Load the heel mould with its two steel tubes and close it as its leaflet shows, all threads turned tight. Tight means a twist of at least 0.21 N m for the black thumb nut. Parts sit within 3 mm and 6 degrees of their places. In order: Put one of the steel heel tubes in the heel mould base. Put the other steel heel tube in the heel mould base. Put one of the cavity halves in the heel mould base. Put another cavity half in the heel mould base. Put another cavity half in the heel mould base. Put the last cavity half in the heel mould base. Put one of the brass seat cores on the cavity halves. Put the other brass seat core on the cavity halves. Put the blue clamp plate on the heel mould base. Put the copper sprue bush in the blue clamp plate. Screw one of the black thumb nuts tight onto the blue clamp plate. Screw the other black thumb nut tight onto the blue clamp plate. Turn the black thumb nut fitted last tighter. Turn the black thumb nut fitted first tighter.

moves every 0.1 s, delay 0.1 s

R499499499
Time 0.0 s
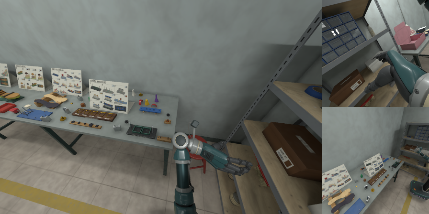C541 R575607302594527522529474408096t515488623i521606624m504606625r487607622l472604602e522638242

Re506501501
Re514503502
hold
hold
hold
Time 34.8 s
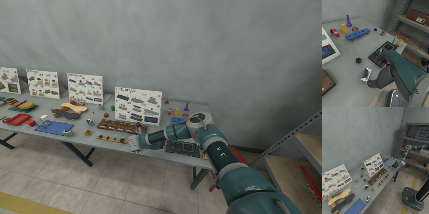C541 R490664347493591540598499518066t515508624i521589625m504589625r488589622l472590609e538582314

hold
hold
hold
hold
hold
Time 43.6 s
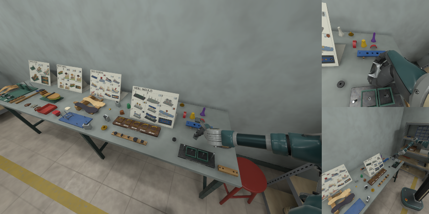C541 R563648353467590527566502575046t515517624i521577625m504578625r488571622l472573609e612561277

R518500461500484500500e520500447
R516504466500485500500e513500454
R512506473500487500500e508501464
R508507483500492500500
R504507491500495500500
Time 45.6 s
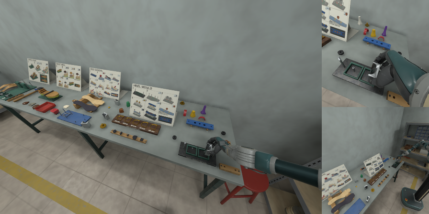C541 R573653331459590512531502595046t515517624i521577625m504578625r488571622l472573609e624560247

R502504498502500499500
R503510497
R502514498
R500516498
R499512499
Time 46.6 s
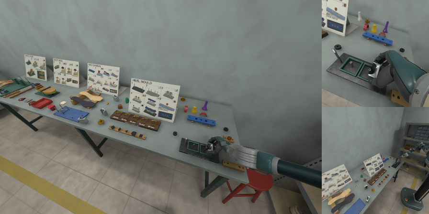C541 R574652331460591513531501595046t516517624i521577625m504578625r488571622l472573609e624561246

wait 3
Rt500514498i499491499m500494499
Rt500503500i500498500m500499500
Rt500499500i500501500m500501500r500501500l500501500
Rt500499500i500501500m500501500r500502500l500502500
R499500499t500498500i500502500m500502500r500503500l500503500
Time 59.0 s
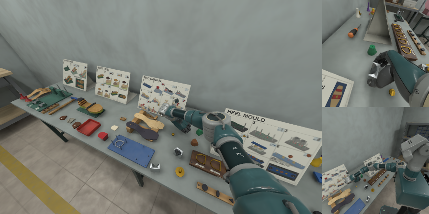C541 R542655375526591534579500439055t515511625i521581625m504581626r488581622l473582611e552580314

Rt500504500i500495500m500494500r500495500
Rt499504500i500495500m500500499r500495500
Rt500504500i500498500m500498499r500495500
Rt500513498i499495499m500496498
Rt501521496i499491498m500493498
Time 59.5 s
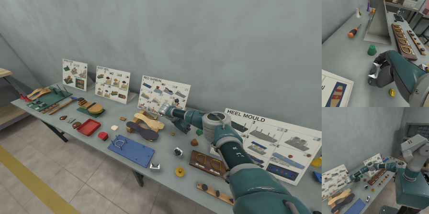C541 R542655375526591534579500438049t515513625i521576626m504577625r488574622l472590609e552580314

Rt501522496i499489498
Rt501522496i500488498m500491499r500498500
Ri500487498
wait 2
R501491497
R502482493
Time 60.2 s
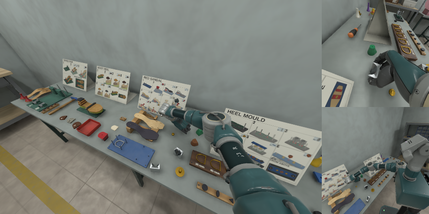C541 R542655375526591533579500439046t515516624i521576625m504576626r488570622l472590609e552580314

R506475483500501500500
R510472473500502500500e532477498
R515472465500503500500e535466497
R517474460500503500500e533461495
R517477457500503500500e530460493
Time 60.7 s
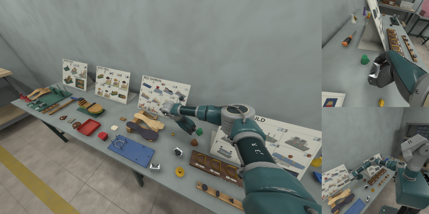C541 R548642363527590533577500436046t515516624i521576625m504577626r488570622l472590609e566570313

R517478456499504500500e527461491
R518478456499504500500e528470488
R518478457499504500500e530480484
R517481459499503500500e530488482
R515482464499503500500e526490483
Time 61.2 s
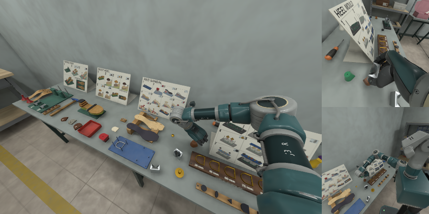C541 R557636341529591531574500432046t515516624i521576625m504577626r488570622l472590609e583558307

R511487472e518493486
R507490481500502499500e511492491
R503495490e504493496
hold
R499499498
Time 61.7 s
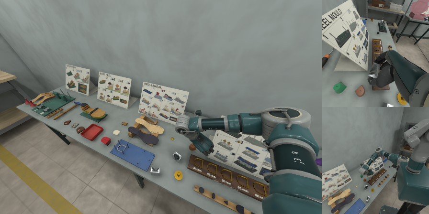C541 R562641330530590530572500430046t515516624i521576625m504577626r488570622l472590609e591563301

Rt503521496
hold
B501499494
B501497483
B501494470
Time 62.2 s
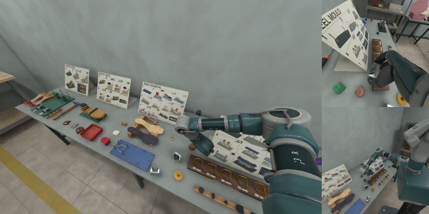C541 R562640330530590530572500430046t516516624i521576625m504576626r488570622l472590609e591562302

B501491459
B502489449
B502487439
B502486432
B502484427
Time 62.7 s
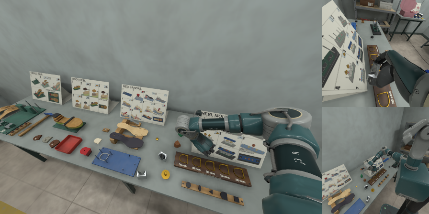C541 R562640330530590530571500430046t516516624i521576625m504576626r488570622l472590609e589562303

Rt500522496 B502483423
B502483420
B502484420
B502484423
B502484427
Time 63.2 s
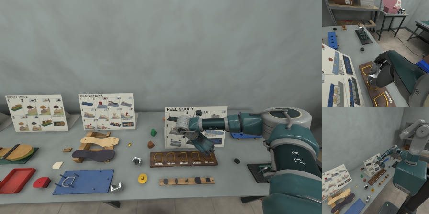C541 R562640330530591530571500430046t515516624i521576625m504576626r488570622l472590609e588562303

B502485432
B502487439
B502490449
B502492459
B501494471
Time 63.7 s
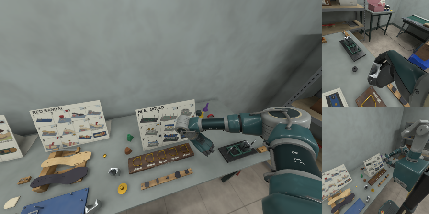C541 R562640330530591530572500430046t515516624i521576625m504576626r488570622l472590609e589562302

B501496482
hold
hold
hold
hold
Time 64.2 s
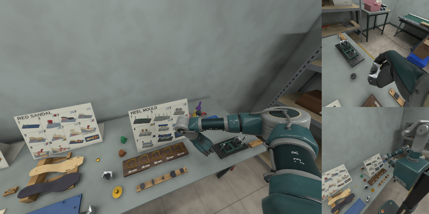C541 R562640330530590530572500430046t515516624i521576625m504576626r488570622l472590609e591562301

hold
hold
R499502499e500503500
R498509499e500510500
R498517499e500518500
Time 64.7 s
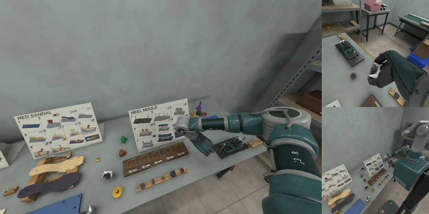C541 R562641330530590530571500430046t515516624i521576625m504576626r488570622l472590609e591562301

R499523499e500523500
R500525499e500525500
R499523499e501524499
R499518498e501520499
R499509498t502522496m500491497e502513499
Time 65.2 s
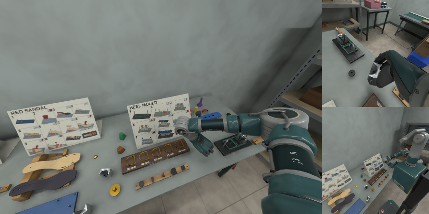C541 R562642330530591530571500430046t515516624i521576625m504576626r488570622l472590609e591563301

hold
R499499499
hold
hold
R500499500
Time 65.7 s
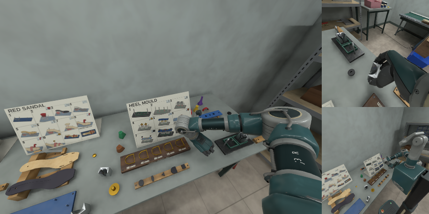C541 R562640330530590530571500430046t515516624i521576625m504576626r488570622l472590609e591562301

R505497507500501500500e499494501
R511496516500503500500e497488503
R519494527500506500500e497489503
R525492535500507500500e498492502
R529490540500508499500
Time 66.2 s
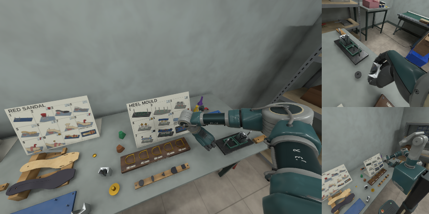C541 R568639339532591528567499426046t515516624i521576625m504576626r488570622l472590609e591559302

R531489541500508499500
R533490539500508500500
R537490534500508500500
R543489523500509499500
R548488511501509499500
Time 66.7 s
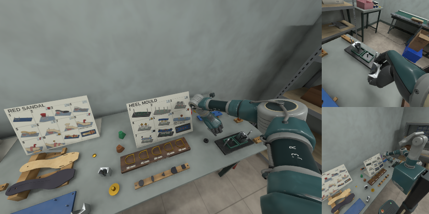C541 R587634359536591522555498416046t515516624i521576625m504576626r488570622l472590609e587557304

R551489496501508499500
R551490486500508499500
R550492480500508499500
R548493479500508499500
R545498480500508499500
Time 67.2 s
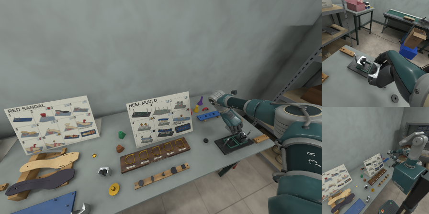C541 R614630355540590516541498409046t515516624i521576625m504576626r488570622l472590609e595556298

R540503482500508500500
R526510488500505500500
R511513494500503499500
R501509497500501499500
hold
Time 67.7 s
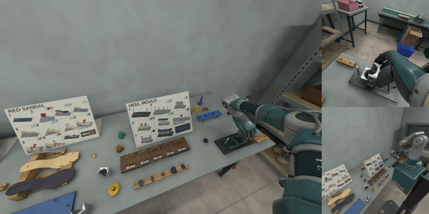C541 R629634349541590511532497405046t515516624i521576625m504576626r488570622l472590609e600559293

hold
hold
hold
hold
R499501498499499501500
R499505497499499503500
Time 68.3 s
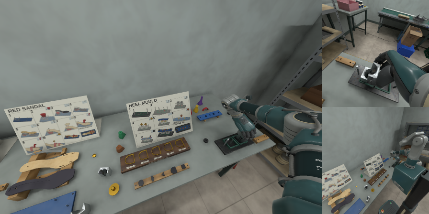C541 R629635349541590512532498405046t515516624i521576625m504576626r488570622l472590609e600559293

R499510497499499502500
R499515497
R498518498
R498518499500500501500
R499514499
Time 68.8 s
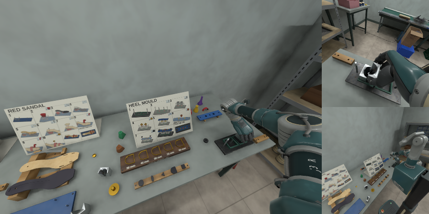C541 R629643348539591511533497406046t515516624i521576625m504576626r488570622l472590609e599562294

R500511498
R499509499
R499509499
R499508499
R499507498
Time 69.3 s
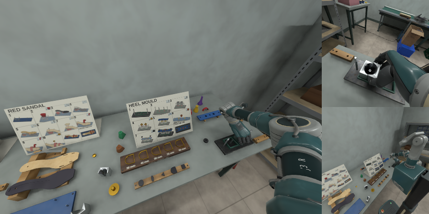C541 R629649348538592511533497406046t516515624i521576625m504576625r488570622l472590609e597567296

R499504498
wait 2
Rt500511498i500494499m500496499
R499499499t499500500i500499500m500499500
Rt500499500i500501500m500501500r500501500l500501500
Rt500498500i500502500m500502500r500502500l500502499
Rt500498500i500502500m500502500r500503500l500503499
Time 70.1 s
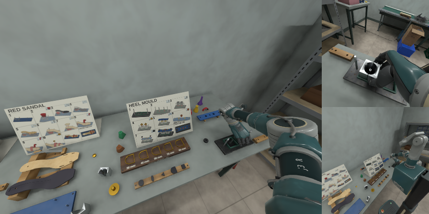C541 R629651348538592511533497406048t516514624i521577625m504577626r488570622l472590609e596568296

R498497499t500498500i500503500m500503500r500504500l500504499
R499488499t500493500i500508500m500508500r500512500l500507497
R498478498i500508500m500509500r500513500l499507497
R492467496500496500500t499495500i500506500r500513500l499506498e512478491
R483462495500492500500r500507500l499503499e515473487
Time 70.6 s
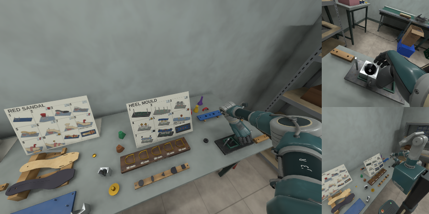C541 R629646348538592511533497406062t516508624i521585626m504585626r488582622l473594607e598565295

R469466493500490500500l500499500
R456477492500489500500l500497501
R449487491500488500500l500497501
R447494491500488501500l500497501
R447498490500488501500l500498501
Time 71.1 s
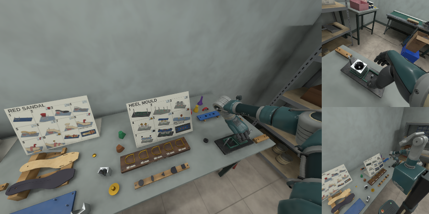C541 R611632346535592518550498414067t515506624i521587626m504588626r488588622l472595607e604555290

R446500490500488501500l500496502
R446501491499489501500
R446502491499489501500l500498501e484499516
R446502490499488501500e481499518
R447501490500488501500
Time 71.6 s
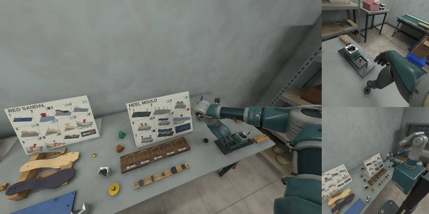C541 R583632341529592525568498427067t515506624i521587626m504588626r488588622l472590609e599554295

R447501490500488501500
R447501491500488501500
R449502491499489501500
R454501492499490501500
R465501493500492501500
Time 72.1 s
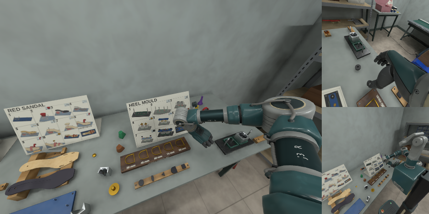C541 R556633337522593530582499443067t515506624i521587626m504588626r488588622l472590609e587555305

R476501495500495500500
R488500497500498500500
hold
hold
hold
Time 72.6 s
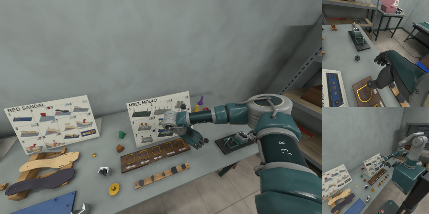C541 R545633335520593531587499450067t515506624i521587626m504588626r488588622l472590609e581556309

B500501500
B497506502
B493517504
B487530507
B483542508
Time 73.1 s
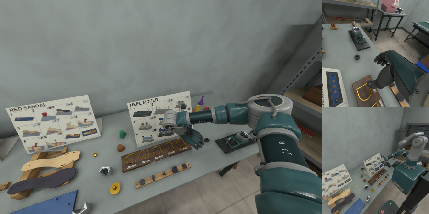C541 R544633335519593531587499450067t515506624i521587626m504588626r488588622l472590609e578556308

B479550511
B476556512
B475559513
B475559512
B476556511
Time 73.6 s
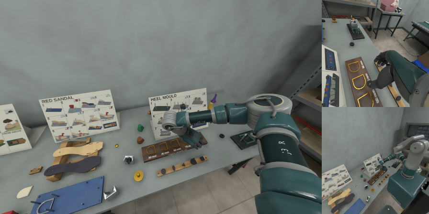C541 R544633335519593531587499450067t515506624i521587626m504588626r488588622l472590609e580556309

B478550510
B482542509
B487532507
B492520505
B497508502
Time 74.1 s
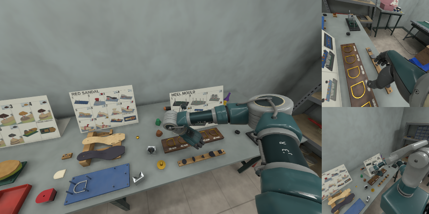C541 R546633336519593531587499450067t515506624i521587626m504588626r488588622l472590609e582556309

hold
hold
R491501497500498500500e492496505 B500501500
R479502495500496500500
R467504494500493500500
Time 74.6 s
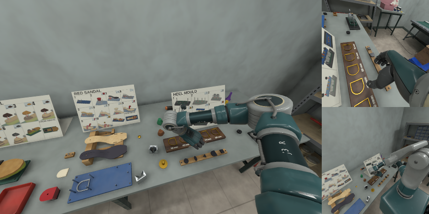C541 R544634335519593531587499451067t515506624i521587626m504588626r488588622l472590609e579556309

R461506493500491500500
R457507492500489500500
R454508492499488501500
R452509492499488501500
R452508491500488501500e450487511
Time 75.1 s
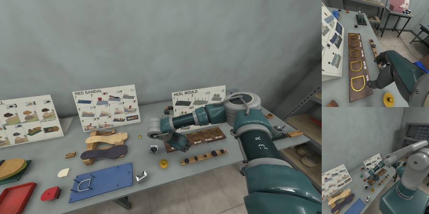C541 R526637333514593533593499464067t515506624i521587626m504588626r488588622l472590609e564559315

R452508491500488501500
R452507492499489500500
R456509492499489500500
R461507493500490501500
R470505494500492501500
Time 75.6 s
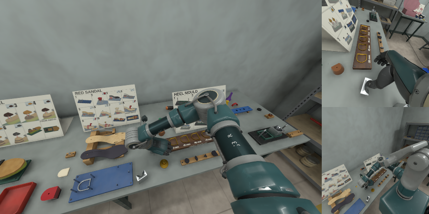C541 R499641329505594534599499487067t515506624i521587626m504588626r488588622l472590609e540559319

R479503496499495501500
R490501498
R497500499500499500500
hold
hold
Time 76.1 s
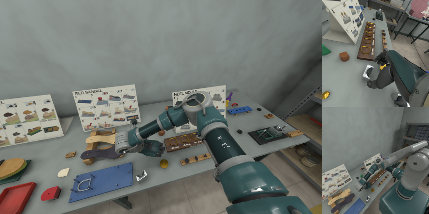C541 R490643327501594534600500495067t515506624i521587626m504588626r488588622l472590609e533560318

hold
hold
hold
R500500498
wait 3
R500506502
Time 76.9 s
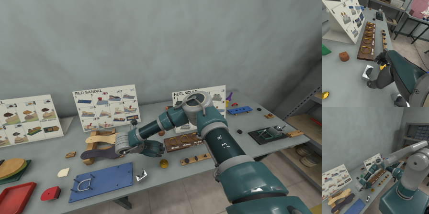C541 R490643327501594534600500495067t515506624i521587626m504588626r488588622l472590609e533560318

R501513505
R501518507
R501519508
R501517506
R500512505
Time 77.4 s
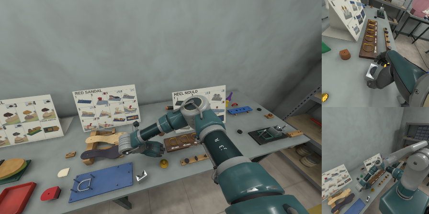C541 R491651330502594534600500495067t515506624i521587626m504588626r488588622l472590609e532564318

R500507502
hold
hold
hold
R499500500t500505500i500495500m500495500r500496500l500496500
hold
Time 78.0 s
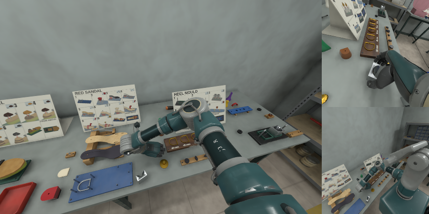C541 R491654332501594534600500495067t515506624i521587626m504588626r488588622l472590609e531566318

Rt500505500m500495500r500496500l500496500
R499500499t500504500i500495500m500495500r500495500l500495500
Rt500504500i500495500m500495500r500495500l500494500
Rt500504500i500495500m500494500r500495500
Rt500504500i500495500m500494500r500495500l500495500
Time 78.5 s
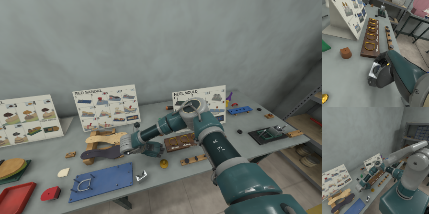C541 R491654332501594534600500495051t515513624i521579626m504579626r488581622l472581609e531567318

Rt500504500i500495500m500494500r500495500l500495500
Ri500498499m500499499r500493500l500495500
Rt501513498i500495499m501498498
Rt501522496i500491498m501496498
Rt501522496i500490499m500494499
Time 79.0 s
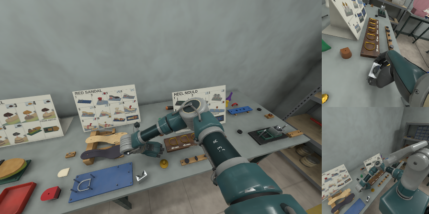C541 R491654332501594534600500495048t515514624i521577625m504577625r488573622l472575609e531567318

Rt502521496i499487498m500491498r500498500l500498500
Rt502521496
Rm500491498
hold
R500498499
R501491499500501500500
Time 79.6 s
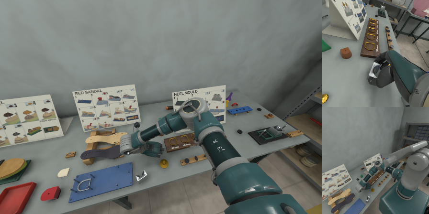C541 R491654332502594534600500495046t515516624i521577625m504577625r488570622l472573609e531567317

R504482499500503500500
R515475501500505500500
R526471502500507500500
R535470504500509500500
R539472505500510500500
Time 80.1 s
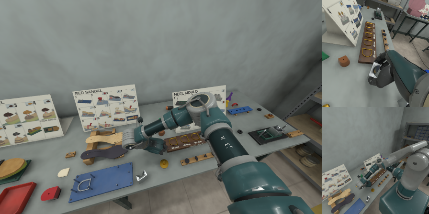C541 R497645332504594534599500488046t515516624i521577625m503577625r488570622l472573609e539560319

R541473505500511500500
R542474505500511499500e531467495
R542474505500510499500
R541474505500510500500
R542475505500510500500
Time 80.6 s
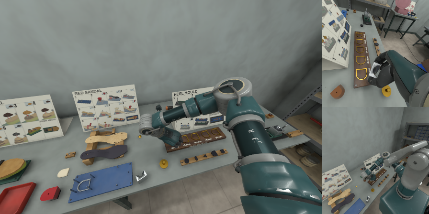C541 R519631336510594533595500470046t515516624i521577625m503577625r488570622l472573609e557546317

R542475505500510499500
R539476505500510499500
R534478504500509500500
R526483503500506500500
R517488501500504499500
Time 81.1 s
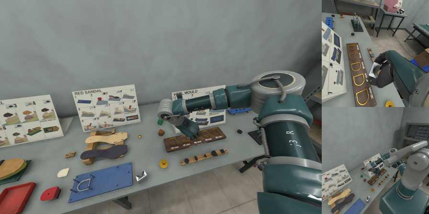C541 R540618338515594530589501454046t515516624i521577625m503577625r488570622l472573609e576539309

R508494500
hold
R499499499
hold
R499499499500501500500 B500499500
B502494499
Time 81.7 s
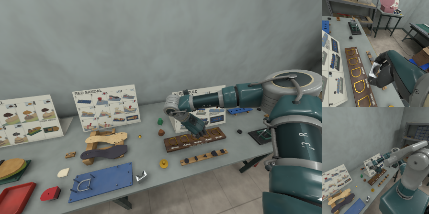C541 R545616339517594529587500451046t515516624i521577625m503577625r488570622l472573609e580537307

B506486496
B511476493
B515466489
B518458487
B520453486
